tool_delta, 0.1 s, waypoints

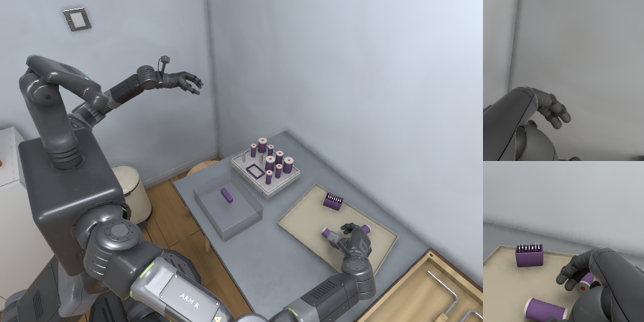R 312 763 417, -20 80 57, 79 -20 57, 42, tips 15 18 125, 23 76 126, 6 75 126, -10 40 66, -21 39 60. L -191 602 1041, 82 58 -5, -7 0 -100, 45, tips 15 -17 124, 24 -77 125, 6 -77 125, -10 -40 66, -21 -39 59. Base. Camera 823, 0 71 70, 100 0 0

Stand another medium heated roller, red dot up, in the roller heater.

R497499506500499500501t500500500i500501500m500500499r500500500l499501499 L499500500500499500499t500500500i500501500r500500500l501500500 B500500500
